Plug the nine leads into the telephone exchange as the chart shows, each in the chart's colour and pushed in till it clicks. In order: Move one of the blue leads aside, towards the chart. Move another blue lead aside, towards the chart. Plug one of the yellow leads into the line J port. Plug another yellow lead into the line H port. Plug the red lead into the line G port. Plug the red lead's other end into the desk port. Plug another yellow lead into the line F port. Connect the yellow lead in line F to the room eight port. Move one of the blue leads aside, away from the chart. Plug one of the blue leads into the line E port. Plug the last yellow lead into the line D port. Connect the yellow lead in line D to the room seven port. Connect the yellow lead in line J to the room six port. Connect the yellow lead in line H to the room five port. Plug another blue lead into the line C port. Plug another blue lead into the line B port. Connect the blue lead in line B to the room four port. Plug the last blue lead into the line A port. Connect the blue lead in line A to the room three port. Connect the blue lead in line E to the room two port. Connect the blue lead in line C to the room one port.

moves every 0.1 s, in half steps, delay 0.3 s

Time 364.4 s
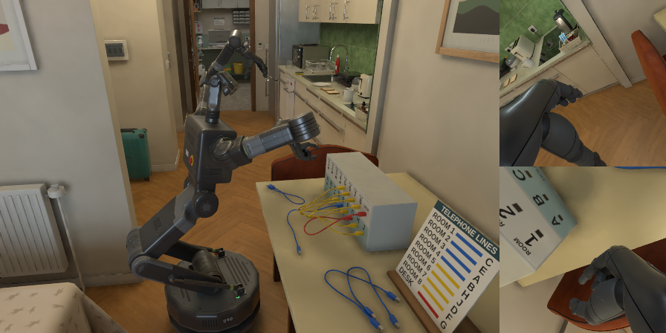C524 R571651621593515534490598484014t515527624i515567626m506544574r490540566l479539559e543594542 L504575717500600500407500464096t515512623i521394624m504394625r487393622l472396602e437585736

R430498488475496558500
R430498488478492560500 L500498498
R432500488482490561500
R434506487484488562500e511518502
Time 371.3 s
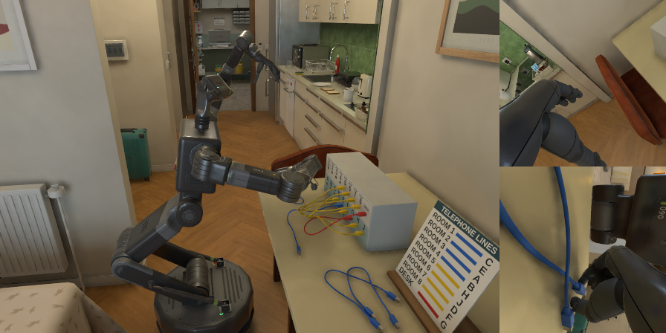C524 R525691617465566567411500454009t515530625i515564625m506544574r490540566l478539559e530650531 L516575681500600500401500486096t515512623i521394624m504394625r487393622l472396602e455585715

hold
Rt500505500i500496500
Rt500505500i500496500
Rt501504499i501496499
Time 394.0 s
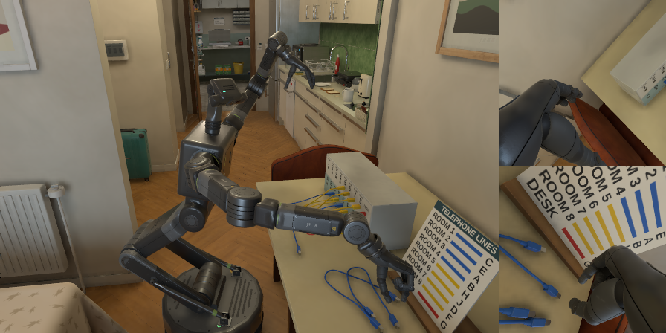C524 R587674415504591458600500510014t515527624i516567625m506543574r490540566l478539559e487623452 L551575638500600500401500516096t515512623i521394624m504394625r487393622l472396602e503585689

R500540506465498497500t501512496i502488496m500500498r500501498l501500498
R498542504468498497500t500501500i500497500m500501500r500500501l501500500
R498538504476500497500t499495502i499505502m500500501r500500501l500500501
R500534503485500498500t499491503
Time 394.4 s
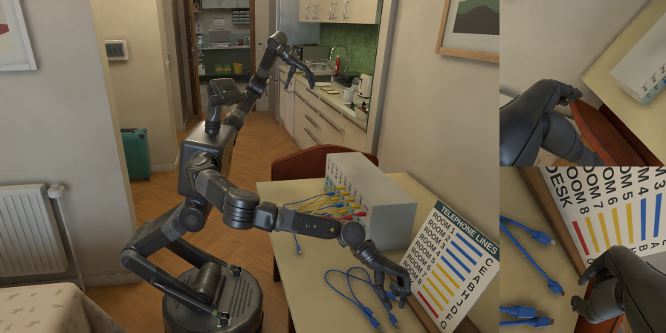C524 R587680414506580440600500510008t515531624i515563625m506543574r490540566l478539559e485625451 L551575638500600500401500516096t515512623i521394624m504394625r487393622l472396602e503585689

R500522503490500498500
R499512501493500498500
R499504501
hold
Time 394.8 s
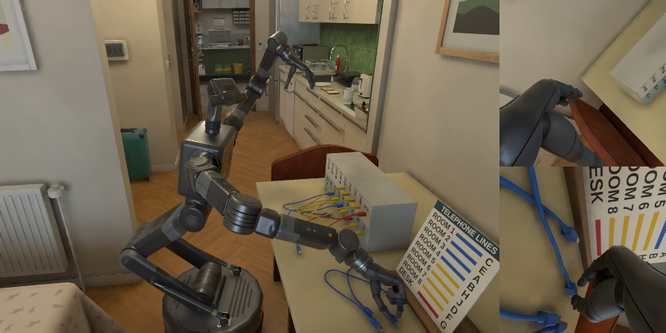C524 R587689414507568427599500510007t515531624i515563625m506544574r490540566l478539559e486629451 L551575638500600500401500516096t515512623i521394624m504394625r487393622l472396602e503585689

hold
Rt500504500i500496500
Rt500506500i501494500
Rt500506500i501494500
Rt500505500i501494500
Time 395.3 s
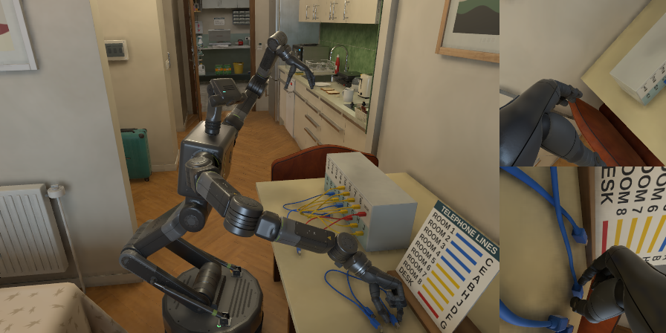C524 R587691414508565425599500510010t515529625i515564626m506544574r490540566l478539560e486631451 L551575638500600500401500516096t515512623i521394624m504394625r487393622l472396602e503585689

Rt500502499i500497499
Rt501511496i502488495m500500498r500500499l501500499
Rt503521492i504479491m500500497r500500497l501500497
Rt503527488i505474487m500500497
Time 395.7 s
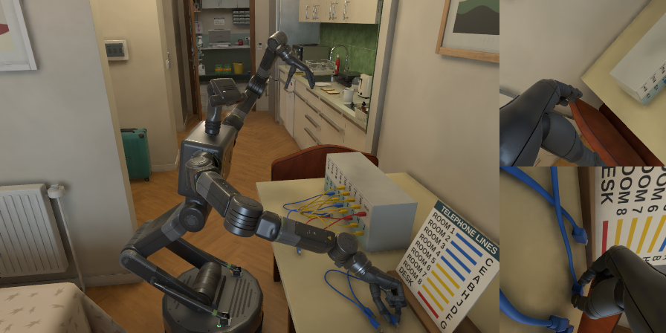C524 R587691414508565425599500510002t515534625i516558626m506544574r490540566l478539560e486631451 L551575638500600500401500516096t515512623i521394624m504394625r487393622l472396602e503585689

Rt503526489m500500497r500500497l501500497
Rt505525489m500500497r500500497l501500498
Rt509525490m500500497l501500498
Ri504475488m500500497r500500497l500500498
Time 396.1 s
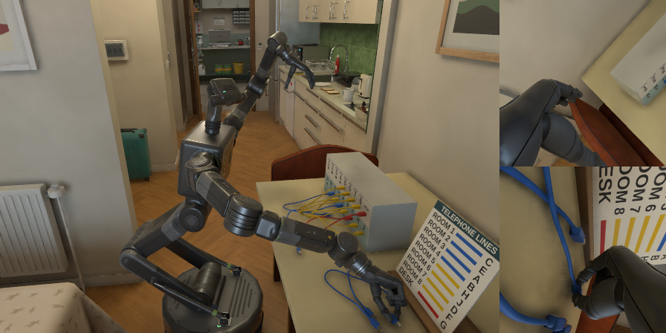C524 R587690414508565425599500510000t512537623i520556625m506544571r490540563l479539557e486630451 L551575639500600500401500516096t515512623i521394624m504394625r487393622l472396602e503585689

hold
Rt508526489m500500497r500501497l500500498
hold
hold
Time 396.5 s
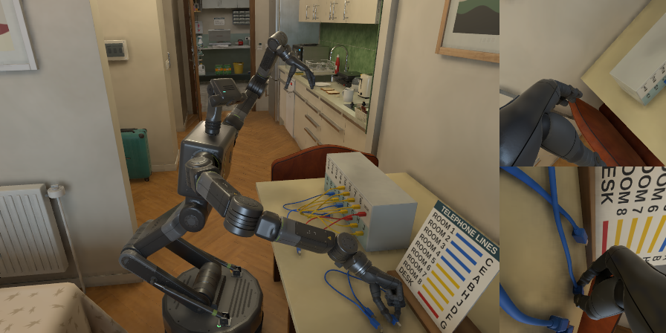C524 R587691414508565425599500510000t513536624i516556625m506544568r490540560l479539554e486631451 L551575638500600500401500516096t515512623i521394624m504394625r487393622l472396602e503585689

Ri505476488m500500497r499501498l500501499
R499484501t505528487i505474487e500488500
R499456501e496474498
R499418501500498500500t505529487m500501499r500502499l500501499
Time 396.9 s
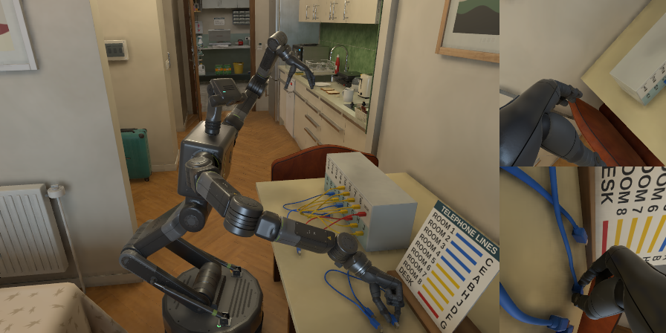C524 R587691414508565425599500510000t515536624i516556625m506544565r490541558l479539553e486631451 L551575638500600500401500516096t515512623i521394624m504394625r487393622l472396602e503585689

R496386501500492500500i505473486
R496366501500484500500l500501499
R494356500500474500500
R493358501496466498500e460456488
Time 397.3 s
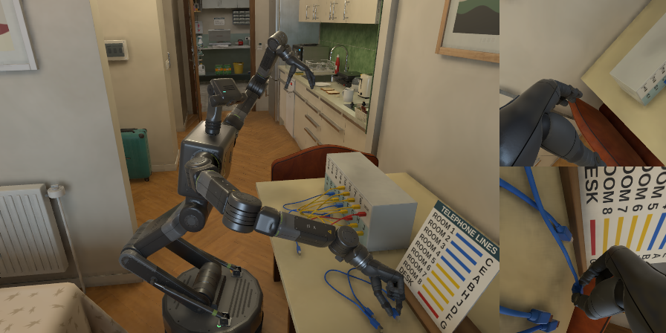C524 R587682414508565425599500511000t516536624i517557625m506544563r490542556l478541552e485626450 L551575638500600500401500516096t515512623i521394624m504394625r487393622l472396602e503585689

R493360501483460493500e458464492
R493362501471458489500e454474491
R490362501467456484500
R490368501468454483500
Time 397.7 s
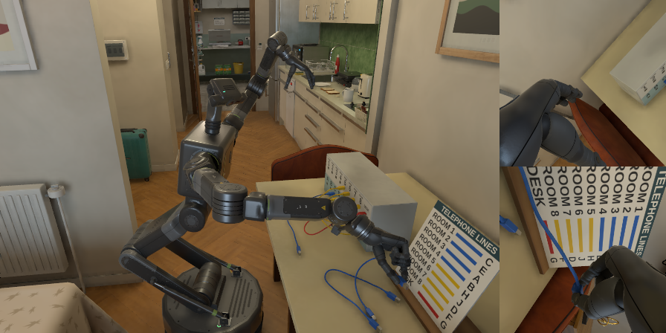C524 R587654414522565427596500528000t516536624i516556625m507545562r490543556l478542551e476616448 L551575638500600500401500516096t515512623i521394624m504394625r487393622l472396602e503585689

R492374497470454481500
R493380498470456479500
R491376502468458480500
R487370509464458481500
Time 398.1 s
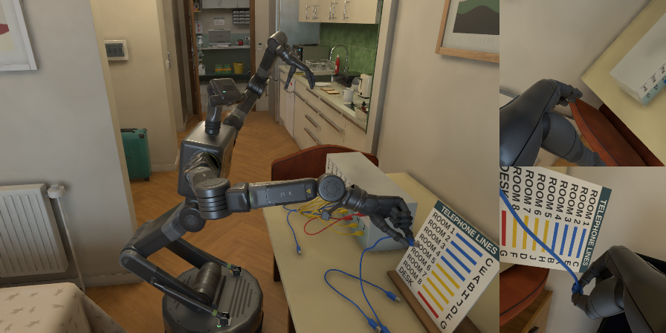C524 R587624415552544427582499558000t516536624i516556625m507545562r490543556l478542551e467613445 L551575638500600500401500516096t515512623i521394624m504394625r487393622l472396602e504585689

R477372531464460481500
R463386555467464484500
R449408581471466491500
R438434599476470500500
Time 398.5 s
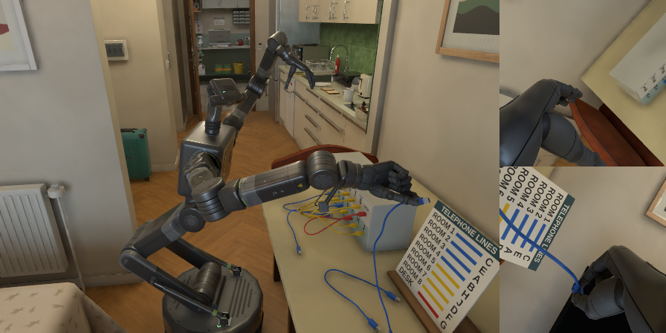C524 R586596415578519441560505580000t516536624i516556625m507545562r490543556l478542551e468613445 L551575638500600500401500516096t515512623i521394624m504394625r487393622l472396602e504585689

R433464611479474503500
R432486615480476505500e448506490
R432496615481478503500
R436500609486480502500
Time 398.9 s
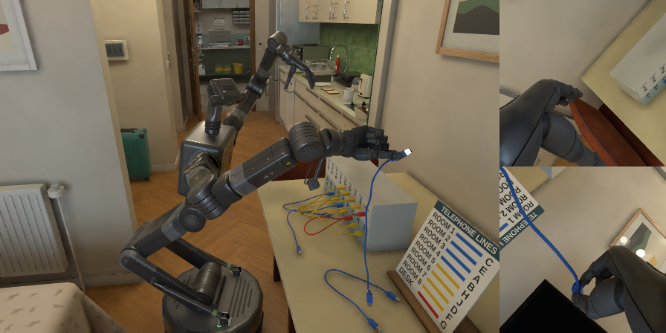C524 R576576432592503460538520590000t516536624i516556625m507545562r490543556l478542551e464611445 L551575638500600500401500516096t515512623i521394624m504394625r487393622l472396602e504585689

R452502584490484501500
R467502556493490501500
R486500529
R495500510
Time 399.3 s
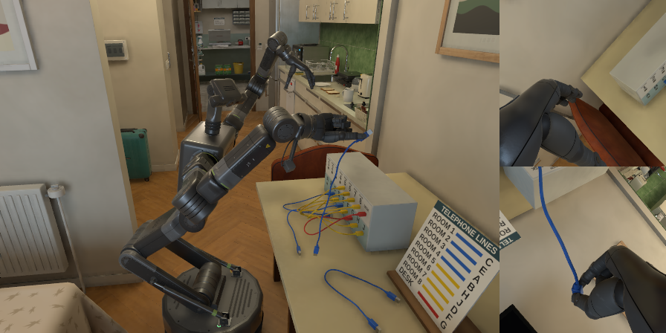C524 R562574456597500476523533592000t516536624i516556625m507545562r490543556l478542551e454613443 L551575638500600500401500516096t515512623i521394624m504394625r487393622l472396602e504585689

hold
hold
hold
hold
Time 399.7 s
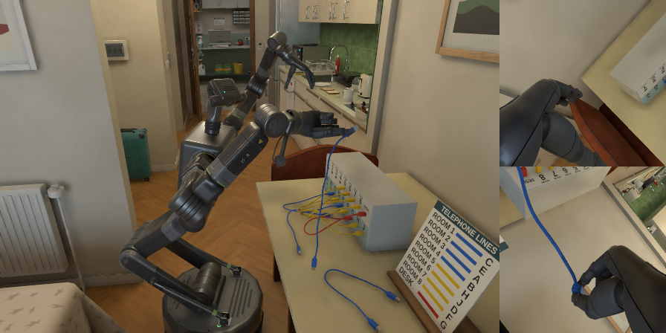C524 R558574464598499480519536591000t516536624i516556625m507545562r490543556l478542551e452614443 L551575638500600500401500516096t515512623i521394624m504394625r487393622l472396602e504585689

hold
hold
hold
hold
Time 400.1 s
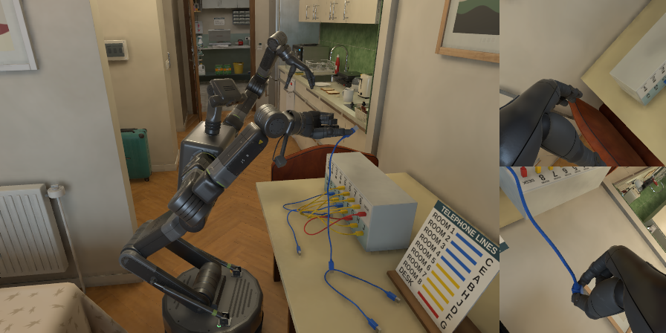C524 R558574464598499480519536591000t516536624i516556625m507545562r490543556l478542551e452615443 L551575638500600500401500516096t515512623i521394624m504394625r487393622l472396602e504585689

hold
hold
hold
hold
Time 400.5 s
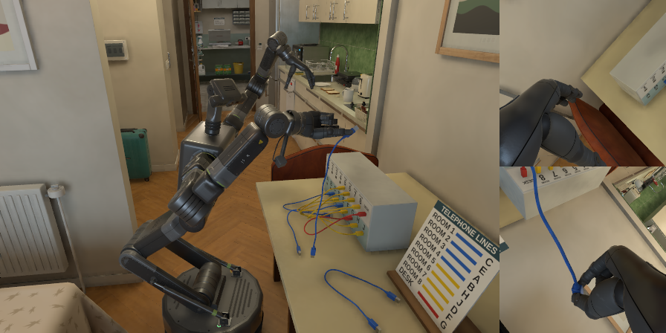C524 R558574464598499480519536591000t516536624i516556625m507545562r490543556l478542551e452615443 L551575638500600500401500516096t515512623i521394624m504394625r487393622l472396602e504585689

hold
hold
hold
hold
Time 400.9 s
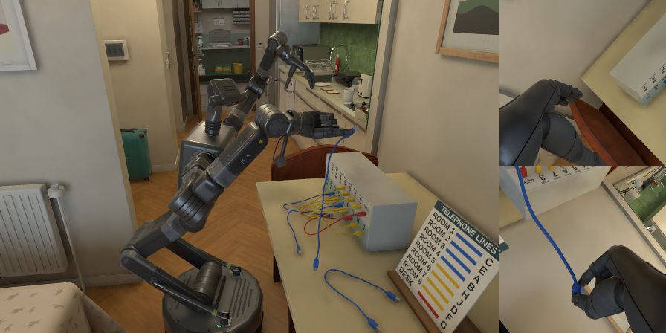C524 R558574464598499480519536591000t516536624i516556625m507545562r490543556l478542551e452615443 L551575638500600500401500516096t515512623i521394624m504394625r487393622l472396602e504585689

hold
hold
B499502500
B494509500
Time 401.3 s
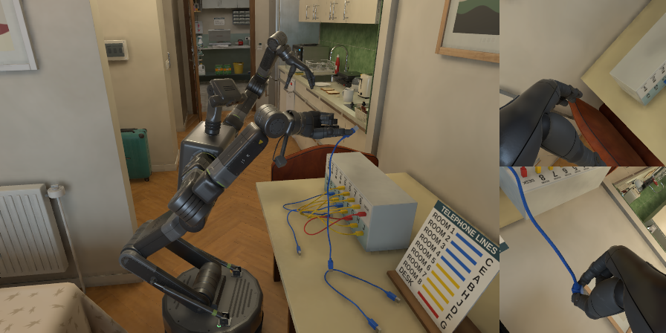C524 R558574464598499480519536591000t516536624i516556625m507545562r490543556l478542551e452615443 L551575638500600500401500516096t515512623i521394624m504394625r487393622l472396602e504585689

B486521500
B478533500
Rt504528487 B472542500
B468547500
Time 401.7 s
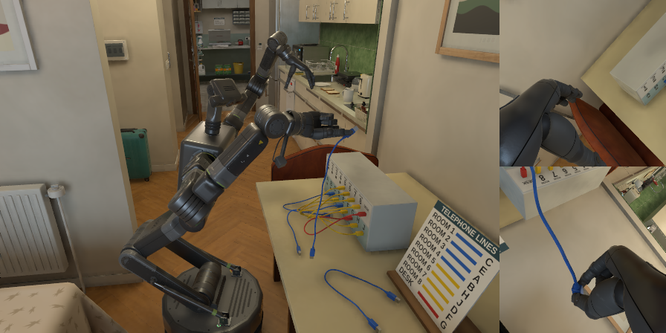C524 R558575464598500480519536592000t516536624i516556625m507545562r490543556l478542551e452615444 L551575639500600500401500516096t515512623i521394624m504394625r487393622l472396602e503585691

B467550500
B468549500
B471544500
B476535500
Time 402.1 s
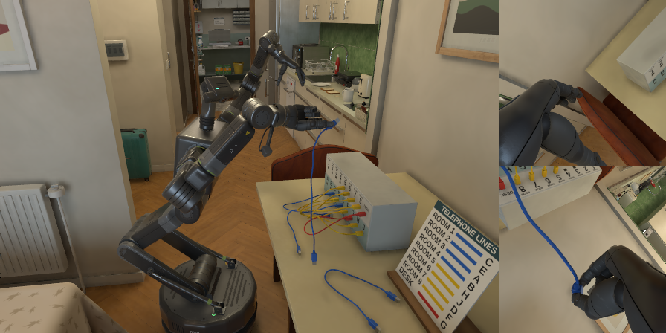C524 R549574484598499480519536591000t516536624i516556625m507545562r490543556l478542551e443614462 L542575659500600500401500516096t515512623i521394624m504394625r487393622l472396602e494585710

B483525500
B491513500
hold
R506504492
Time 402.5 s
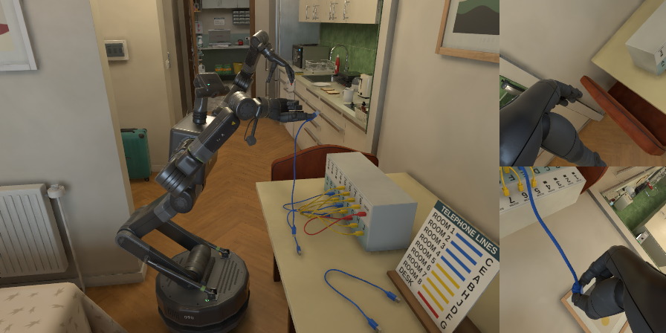C524 R539574506598499480519536591000t515536624i516556625m507545562r490543556l478542551e433615483 L532575680500600500401500516096t515512623i521394624m504394625r487393622l472396602e485585730

hold
hold
hold
hold
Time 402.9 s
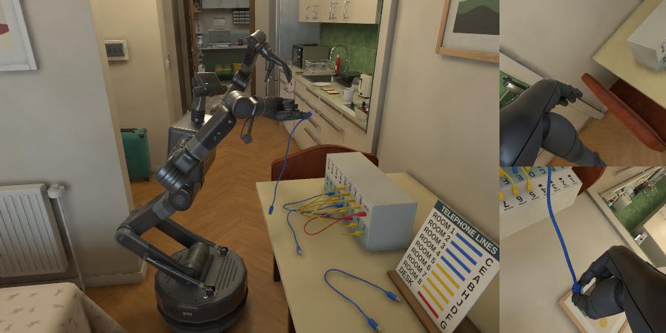C524 R538575508598499480519536591000t516536624i516556625m507545562r490543556l478542551e432615487 L531575682500600500401500516096t515512623i521394624m504394625r487393622l472396602e483585733

hold
hold
hold
hold
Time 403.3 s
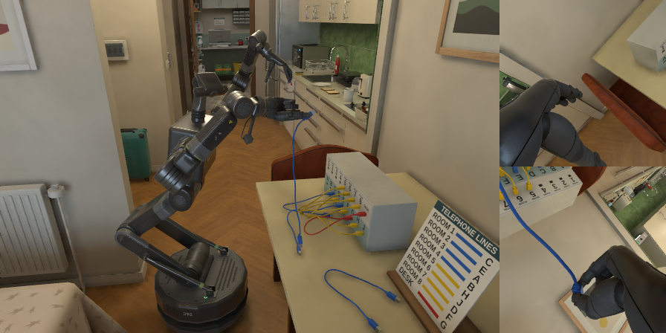C524 R538574508598499480519536591000t515536624i516556625m507545562r490543556l478542551e432614487 L531575683500600500401500516096t515512623i521394624m504394625r487393622l472396602e483585734

hold
hold
E501500
E516500
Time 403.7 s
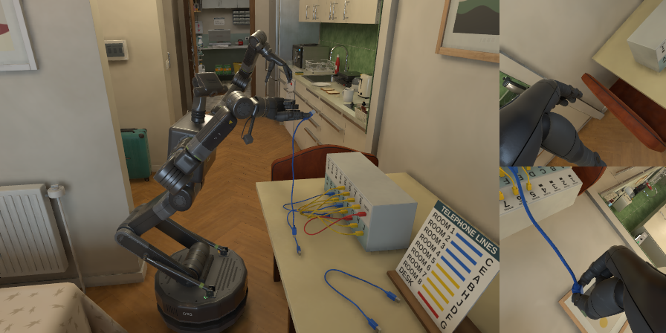C524 R538574508598499480519536591000t515536624i516556625m507545562r490543556l478542551e432614487 L531575683500600500401500516096t515512623i521394624m504394625r487393622l472396602e483585734

E543500
E572500
E589500
E582500
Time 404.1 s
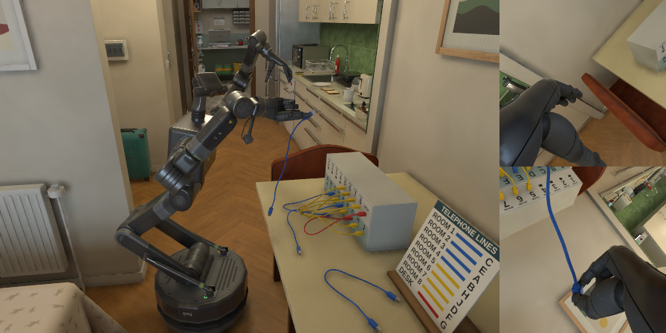C524 R538574508598499480519536591000t515536624i516556625m507545562r490543556l478542551e432614487 L531575683500600500401500516096t515512623i521394624m504394625r487393622l472396602e483585734

E556500
hold
hold
hold
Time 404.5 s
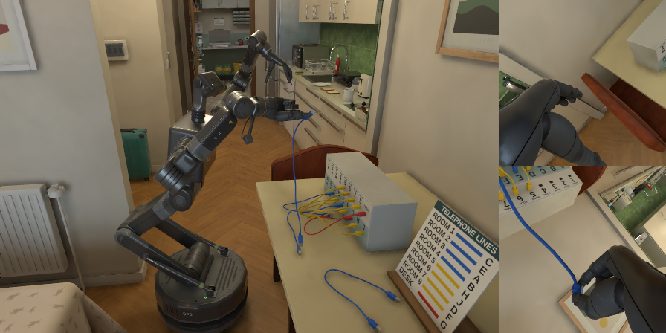C524 R538574508598499480519536591000t515536624i516556625m507545562r490543556l478542551e432615487 L531575683500600500401500516096t515512623i521394624m504394625r487393622l472396602e483585734

hold
hold
hold
hold
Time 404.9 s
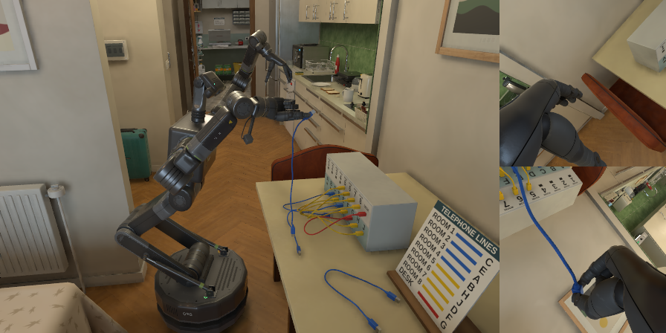C524 R538574508598499480519536591000t515536624i516556625m507545562r490543556l478542551e432615487 L531575683500600500401500516096t515512623i521394624m504394625r487393622l472396602e483585734

hold
hold
hold
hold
